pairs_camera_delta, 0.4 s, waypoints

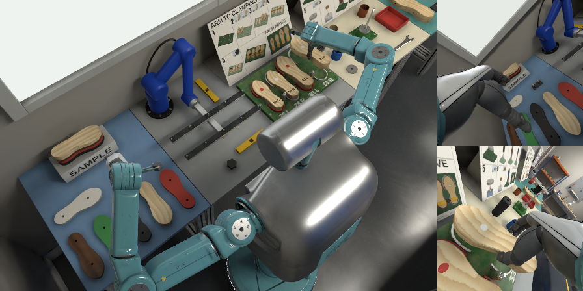R 421 -407 1628, 0 49 87, 73 -59 34, 46, tips 15 15 124, 21 77 125, 4 76 125. L -278 92 1108, 0 48 87, 64 67 -37, 96, tips 15 12 123, 21 -106 124, 4 -106 125. Base. Camera 1345, 0 -48 -88

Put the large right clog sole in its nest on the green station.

R: position x=+2 y=+8 z=+20 rotation rx=+0.5 ry=+1.9 rz=+2.5 grip=-15 thumb thumb_x=+2 thumb_y=+27 thumb_z=-6 index index_x=+0 index_y=-18 index_z=-3 middle middle_x=+0 middle_y=-10 middle_z=-3 | L: position x=+0 y=+0 z=+0 | base forward=+0 left=+0 turn_left=+0.0
